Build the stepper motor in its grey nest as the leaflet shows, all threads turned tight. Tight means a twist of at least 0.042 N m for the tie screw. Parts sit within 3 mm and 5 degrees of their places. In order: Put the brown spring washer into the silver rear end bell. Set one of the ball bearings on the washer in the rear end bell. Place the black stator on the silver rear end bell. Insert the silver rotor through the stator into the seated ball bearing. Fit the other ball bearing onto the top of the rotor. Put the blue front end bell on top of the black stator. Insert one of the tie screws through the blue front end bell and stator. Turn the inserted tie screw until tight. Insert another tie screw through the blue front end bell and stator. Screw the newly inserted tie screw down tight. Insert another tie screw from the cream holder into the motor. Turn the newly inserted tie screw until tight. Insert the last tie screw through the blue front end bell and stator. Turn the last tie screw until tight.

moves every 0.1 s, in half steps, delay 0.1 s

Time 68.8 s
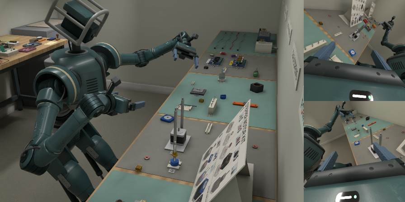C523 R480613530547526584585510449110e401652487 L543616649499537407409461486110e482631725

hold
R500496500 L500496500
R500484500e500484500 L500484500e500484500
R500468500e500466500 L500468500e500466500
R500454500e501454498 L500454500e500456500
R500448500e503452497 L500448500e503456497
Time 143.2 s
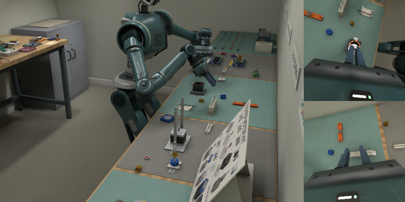C523 R579639640565574485477500403031e491634607 L569640703485579440403501526007e576620808

L491512496
L497510501
L499506502
hold
hold
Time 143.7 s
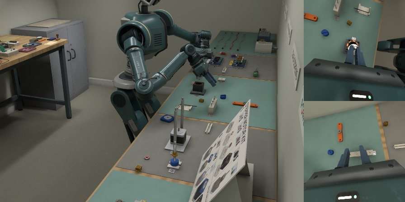C523 R579639640565574485477500403031e491634607 L567643702482579441404500529007e576621806

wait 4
L499500493
L497502486
L494506478
L493510475
L495512482
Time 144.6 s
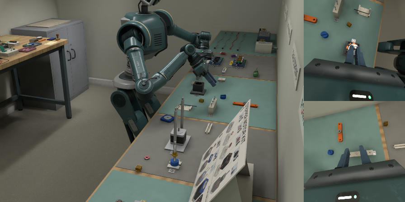C523 R579639640565574485477500403031e491634607 L566644699482579441404500529007e577622804

L498514490
R500500500 L500512496
L501508498
hold
L499500502
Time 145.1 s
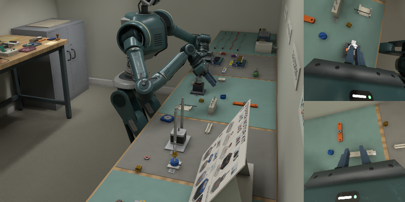C523 R579639640565574485477500403031e491634607 L566647697482579441404500529007e576624801

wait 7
L498500499
L498502499
L500508500
L500512500
L500520500
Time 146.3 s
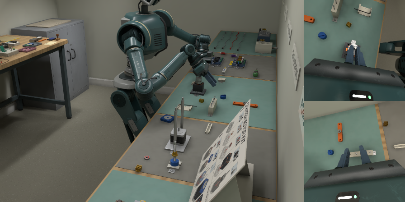C523 R579639640565574485477500403031e491634607 L566648697482579441404501529007e576625801

L500524500
L502528501
L502526501
L499524502
L499520502
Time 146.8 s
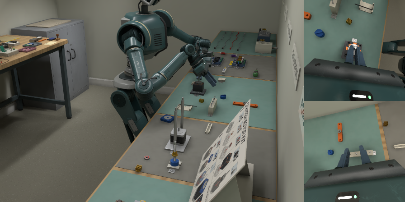C523 R579639640565574485477500403031e491634607 L566654697482579441404500529007e574627802

L500514500
hold
L500502500
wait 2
L500502500502500501519
hold
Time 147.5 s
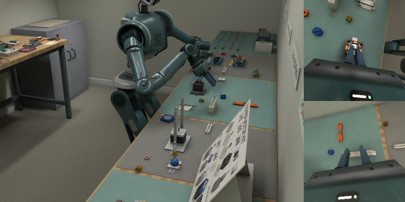C523 R579639640565574485477500403031e491634607 L566657697482579441404501529007e573628803

hold
L500500500
hold
hold
L500498500
L500494500
